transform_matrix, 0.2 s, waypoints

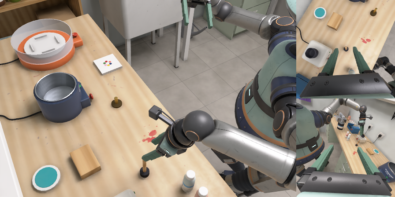R 378 -80 297, -26 90 -35, 91 35 23, 80. L 435 390 178, 49 -14 -86, -23 -97 2, 48. Camera 345 780 864, 16 -63 -76, -97 -25 0
right matrix: -0.329 0.907 -0.261 0.378 0.256 0.352 0.900 -0.080 0.909 0.229 -0.349 0.297; gripper: 0.080
left matrix: 0.843 -0.230 0.486 0.435 -0.188 -0.973 -0.135 0.390 0.503 0.023 -0.864 0.178; gripper: 0.048

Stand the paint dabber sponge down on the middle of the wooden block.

right matrix: -0.329 0.907 -0.262 0.378 0.256 0.352 0.900 -0.080 0.909 0.229 -0.348 0.297
left matrix: 0.885 -0.178 0.430 0.446 -0.155 -0.984 -0.087 0.388 0.438 0.010 -0.899 0.153
